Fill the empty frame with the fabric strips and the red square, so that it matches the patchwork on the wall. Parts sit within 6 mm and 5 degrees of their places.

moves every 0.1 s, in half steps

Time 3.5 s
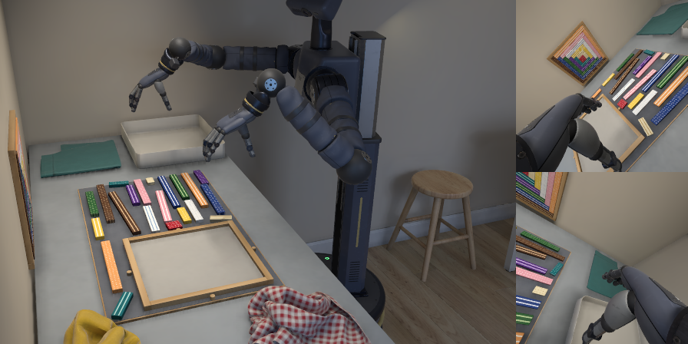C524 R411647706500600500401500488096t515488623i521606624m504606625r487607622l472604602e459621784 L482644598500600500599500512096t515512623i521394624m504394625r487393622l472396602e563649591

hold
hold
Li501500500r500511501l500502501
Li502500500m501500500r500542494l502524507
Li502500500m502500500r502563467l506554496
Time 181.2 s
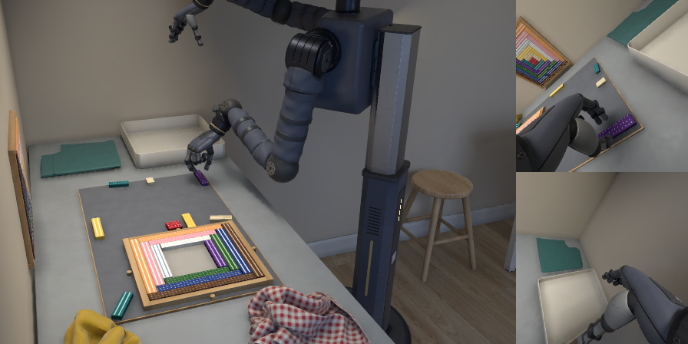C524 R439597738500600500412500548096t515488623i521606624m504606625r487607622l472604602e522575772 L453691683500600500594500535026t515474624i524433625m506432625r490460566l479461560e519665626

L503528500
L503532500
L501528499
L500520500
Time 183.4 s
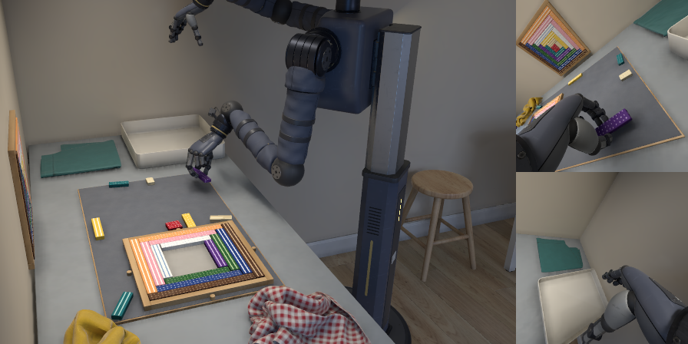C524 R439596738500600500412500548096t515488623i521606624m504606625r487607622l472604602e522575772 L455689666497600495584505554021t515472625i523436625m506436625r490460563l479461557e523665619

L507498391491466502500
L507502391491466502500
L507502391491466502500
L506500390490466501500e518494454
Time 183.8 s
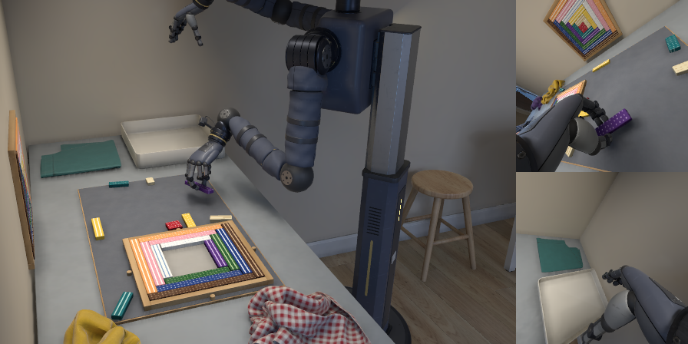C524 R439597738500600500412500548096t515488623i521606624m504606625r487607622l472604602e522575772 L456688642497599489568510573021t515472625i523436625m506436625r490460563l479461557e529665610

L506500390490466501500e518494460
L507500391490466501500e531498483
L507500391490466501500e532498490
L507500391490466501500e518494481
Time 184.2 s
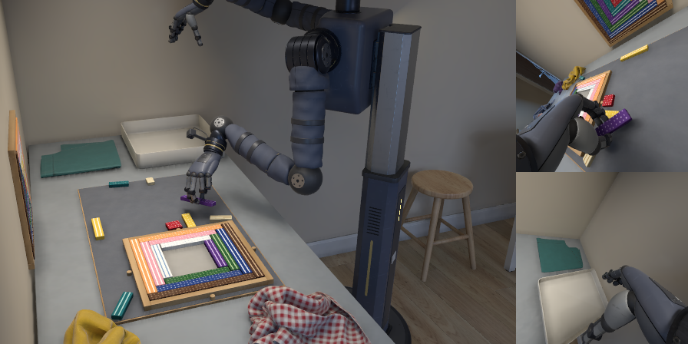C524 R439597738500600500412500548096t515488623i521606624m504606625r487607622l472604602e522575772 L457688618500598483547515587021t515472625i523436625m506436625r490460563l479461557e534664604

L506500390490468498500
L504500391490468498500e506498489
L504500391490466498500e507502505
L507500391490466498500e497500497
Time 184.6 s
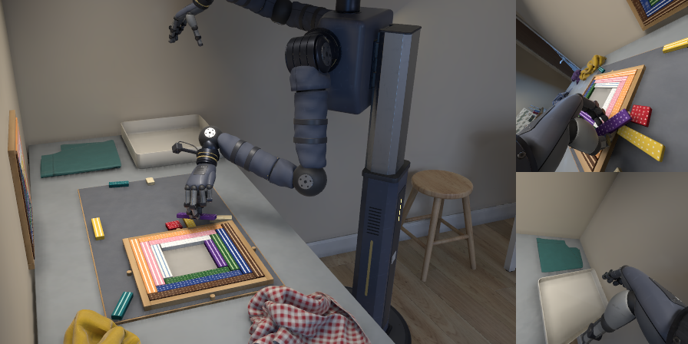C524 R439597738500600500412500548096t515488623i521606624m504606625r487607622l472604602e522576772 L459688595506597477525521595021t515472625i523436625m506436625r490460563l479461557e536663601

L504500391492466497500e488496487
L504500391492466497500e482500500
L503500390492466497500e477500507
L506500390492466497500e470502511
